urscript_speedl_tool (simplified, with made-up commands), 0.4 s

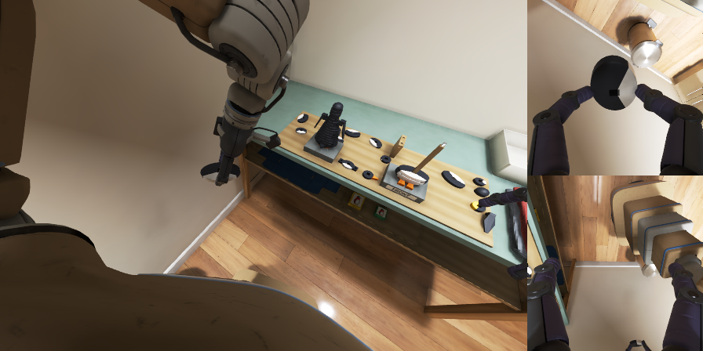R 406 294 109, -28 96 -1, -50 -15 -85, 126, tips 0 -74 146, 0 74 147. L -99 312 260, -39 92 -1, 3 1 -100, 48, tips 0 31 145, 0 -33 146. Base. Head 20 52. Camera 1359, 0 79 61, 100 0 0

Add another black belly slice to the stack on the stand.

right: speedl(in_tool([-0.001, -0.002, 0.001, 0.00, 0.00, 0.00]), a=5)
right: rq_move(0)
right: set_thumb([0.000, 0.000, 0.000])
right: set_index([0.000, 0.000, 0.000])
left: speedl(in_tool([0.001, -0.002, 0.001, 0.00, 0.00, 0.00]), a=5)
left: rq_move(188)
left: set_thumb([0.000, 0.000, 0.000])
left: set_index([0.000, 0.000, 0.000])
set_base([0.058, -0.036, -0.103])
set_head([0.00, 0.00])
